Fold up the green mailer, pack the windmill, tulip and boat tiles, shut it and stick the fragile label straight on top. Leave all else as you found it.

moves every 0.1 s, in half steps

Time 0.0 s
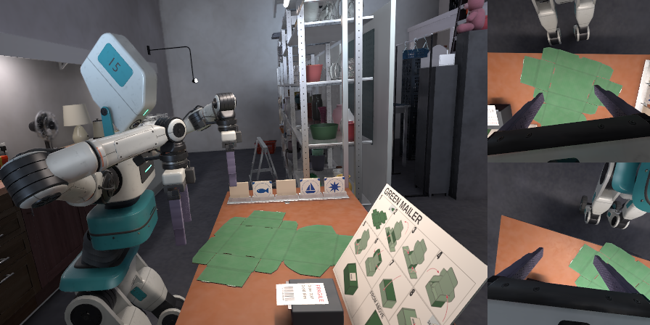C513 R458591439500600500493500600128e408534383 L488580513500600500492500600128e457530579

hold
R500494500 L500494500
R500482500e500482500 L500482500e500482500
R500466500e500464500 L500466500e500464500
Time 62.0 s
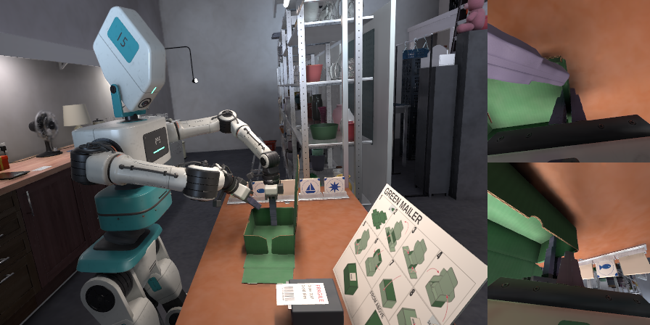C513 R510620546552569550439489579000e473558438 L524639544500600501515499599010e484537597

R498516492 L503506499498500499490
R497494489e506468506
R496476473483500507500e508448502 L502508501
R498466458475500505500e507438504
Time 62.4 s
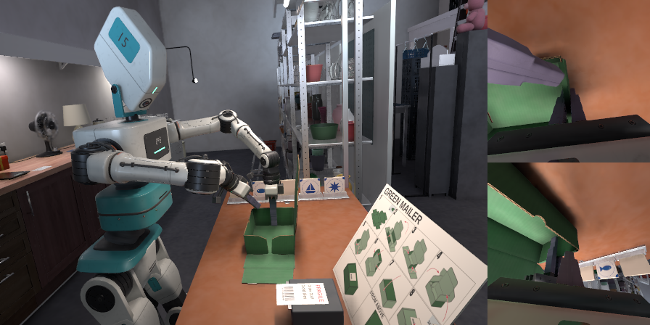C513 R509617543550573546440492579000e474552439 L524639544500600500515500599009e484537597

R501478460470500505500e507442517 L499510502500498500500
R501494469468500505500e507448533 Le500502500
R502502471465500506500
R503502472463500505500
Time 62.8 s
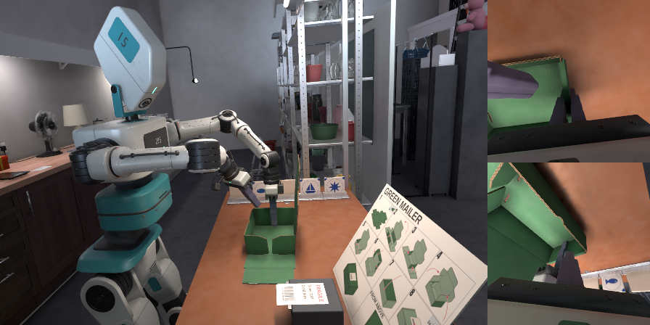C513 R509614535548584527440509579000e475541444 L524639544500600500514500599009e484537597

R504502471463500505500 L499510502
R503502470465500506500
R503500465466496509500
R503500461468492510540
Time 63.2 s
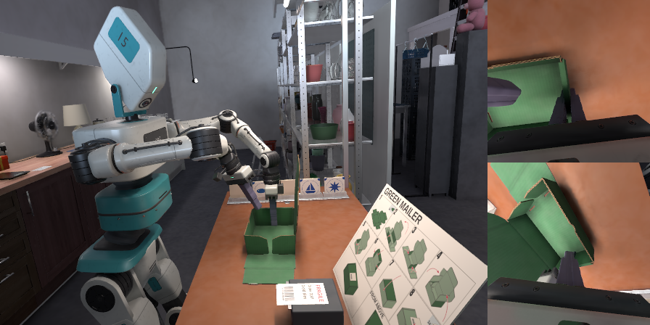C513 R510614530544589507438525575000e476535453 L524639544500600500514500599009e484537597

R503500452475486514540
R503500443482480517540
R506498438489476521540
R505500439493474521540e495496445
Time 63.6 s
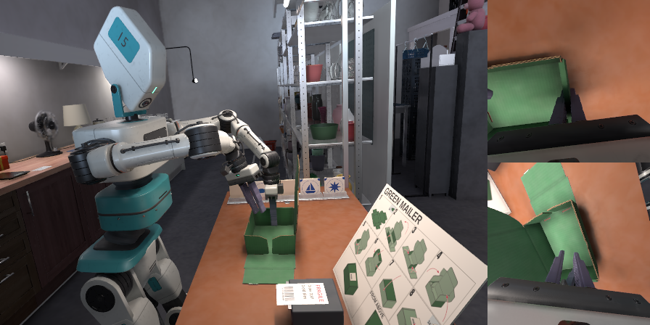C513 R510614516532595495424528559034e475534447 L524639544500600500514500599009e484537597

R506502451496478516529e494494456
R507504465498482512500
R509504462498482512500
R510504451498476517500
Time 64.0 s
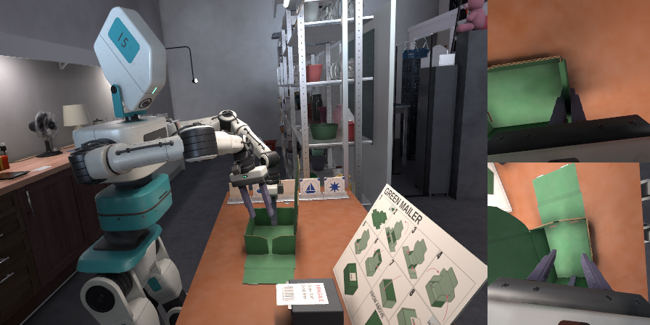C513 R512614507522598498413520546063e474533438 L524639544500600500514500599009e484537597

R511504445499474520500
R511504445500474518500
R511504445500472518500
R510506447498472517500
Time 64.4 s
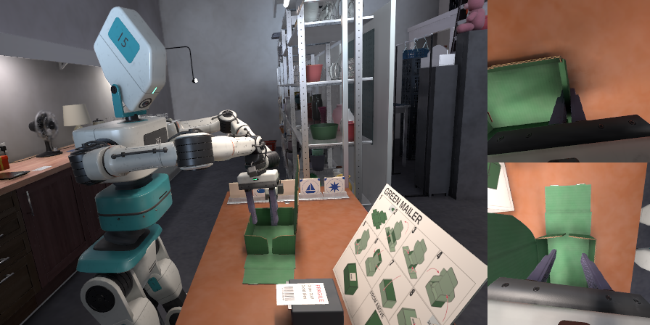C513 R514614496510600500405509529063e472536430 L524639543500600500514500599009e484537597

R507518456497478514500
R505530469499486511500
R504534484500492504500
R503534495e503510504
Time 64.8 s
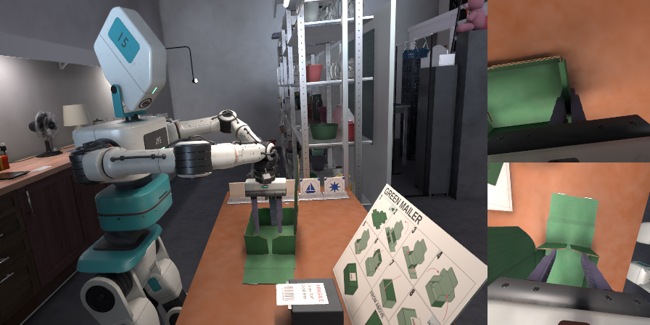C513 R515619487500600500401500515063e472540428 L524639544500600500514500599009e484537597

R502528501
R502520501
R500520500
R500520500499500502495
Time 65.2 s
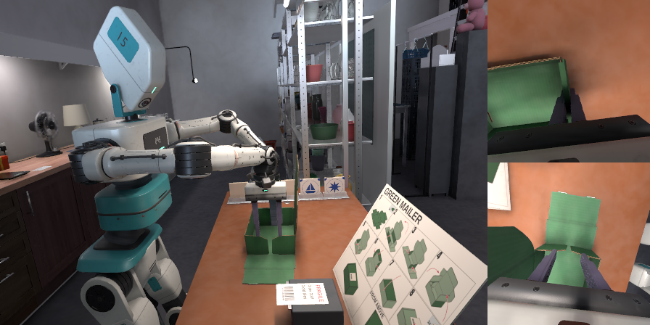C513 R515622487501600500401501514061e472541428 L524639544501600500514500599009e484537597

R500524500
R500528500501500503487
R500530500
hold
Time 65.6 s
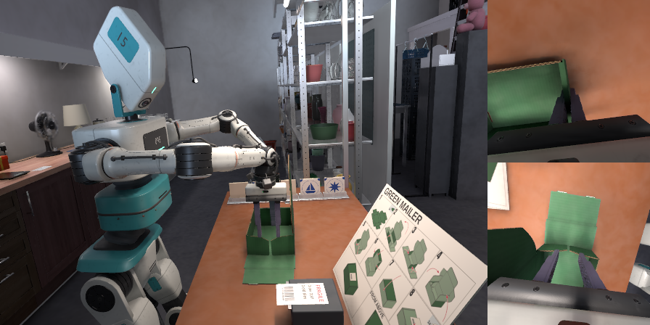C513 R515623488499600500401500514049e472541429 L524639544501600500514500599009e484537597

R501526498
R501524498501502498500
R498506495501504498500
R495486488500508500500
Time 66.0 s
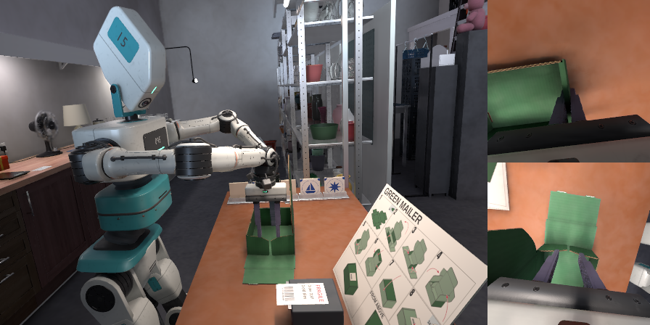C513 R515623487500600500401500515048e472541428 L524639544501600500514500599009e484537597

R488474471500520500500
R482470457501532498470
R481484451500538500500
R485500456499540502500e481492463
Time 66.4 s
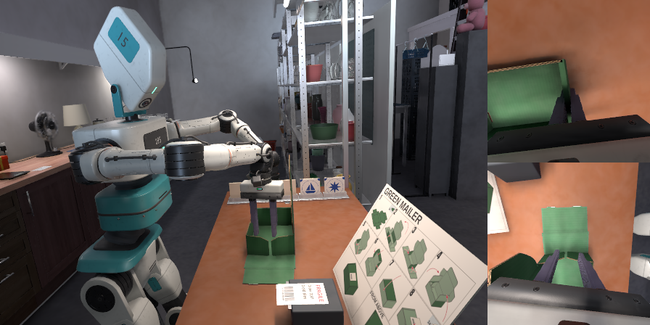C513 R512618480500600500405500532048e468538419 L524639544500600500514500599009e484537597

R487506457499540502500e483494468
R487506457500538500500e479496464
R487508457500538500500e479500466
R489508458500538500500e480502469
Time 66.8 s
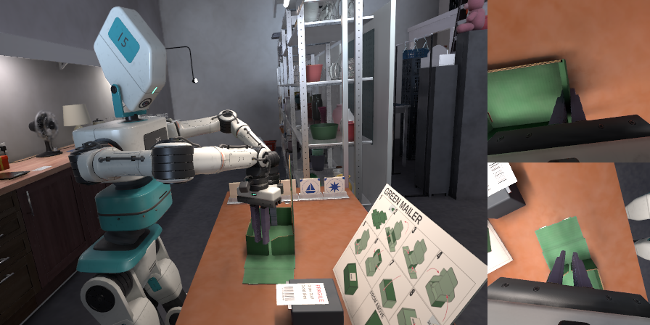C513 R509619470500600500419500559018e463538411 L524639544500600500514500599009e484537597

R490510459499538502500e479498471
R490514459499538502500e480500474
R494516460500538500500
R499518463500538500500
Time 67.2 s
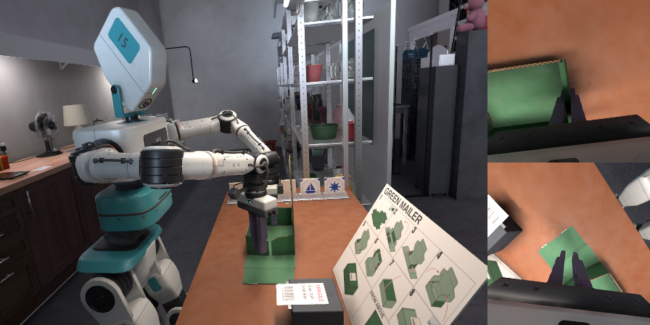C513 R507622460500600500443500582018e459538405 L524639544500600500514500599009e484537597

R501522464500538500500
R503524465500538500500
R503524465500538500500
R505526464500538500500
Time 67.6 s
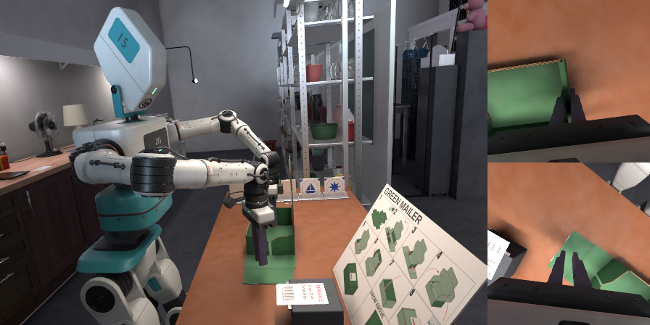C513 R507626452500600500469500595018e456541401 L524639544501600500514500599009e484537597

R505528464500536500500
R504526466499536502500
R504524466500538500500
R504526466500538500500e490502488
